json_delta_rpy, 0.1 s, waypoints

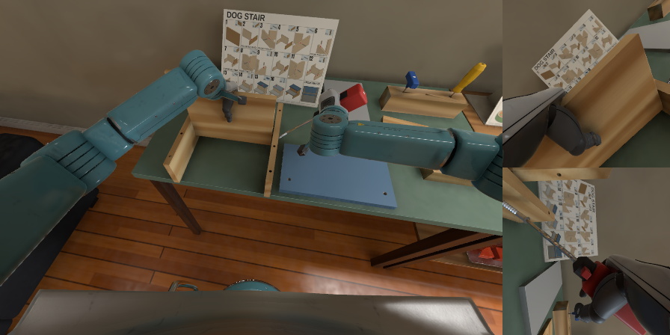R 594 -245 972, 41 -66 -63, 90 20 38, 0, tips 10 23 123, 20 40 108, 6 30 86. L 627 71 937, 3 -2 -100, -98 20 -4, 11, tips 16 -22 124, 21 -49 125, 5 -49 125. Base. Camera 134 1 1367, 56 1 -83, 2 -100 0

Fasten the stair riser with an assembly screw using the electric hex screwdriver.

{"right": {"position": {"x": -2.7, "y": -1.7, "z": -8.1}, "rotation": {"roll": 3.1, "pitch": 1.4, "yaw": -2.0}, "thumb": {"thumb_x": 0.4, "thumb_y": 28.3, "thumb_z": -5.2}, "index": {"index_x": 0.0, "index_y": -8.5, "index_z": -5.2}, "middle": {"middle_x": 1.2, "middle_y": -6.7, "middle_z": -15.4}}, "left": {"position": {"x": 0.2, "y": 0.1, "z": 2.0}, "rotation": {"roll": 0.3, "pitch": 0.4, "yaw": -0.2}, "grip": 0.00, "thumb": {"thumb_x": 0.3, "thumb_y": -44.0, "thumb_z": -20.0}, "index": {"index_x": -4.1, "index_y": 30.9, "index_z": -20.0}, "middle": {"middle_x": 0.4, "middle_y": 15.7, "middle_z": -10.2}}, "base": {"forward": 0.1, "left": -0.7, "turn_left": 0.0}}
